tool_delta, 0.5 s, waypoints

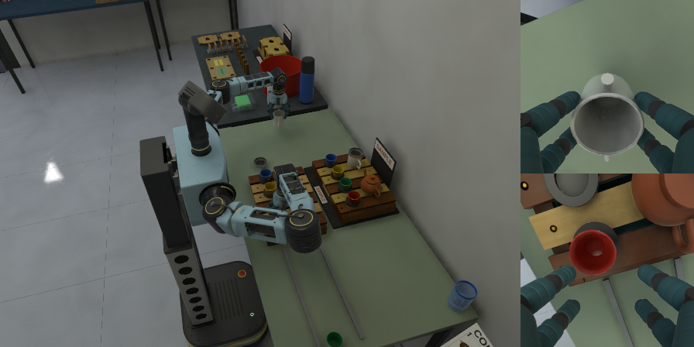R 45 1094 894, 0 100 1, 100 0 -6, 54, tips 18 -35 131, 19 35 131, -19 35 131, -19 -35 131. L 49 1116 1589, 0 100 0, 100 0 -9, 47, tips 19 32 131, 19 -32 131, -19 -32 131, -19 32 131. Base. Camera 2072, -3 70 72, 100 4 0

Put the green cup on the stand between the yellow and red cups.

R339573497500499500501t500500500i500500500m500501500r500499500 L331528464500499485485t500496500i500506499m500507499r500493499 B500500500
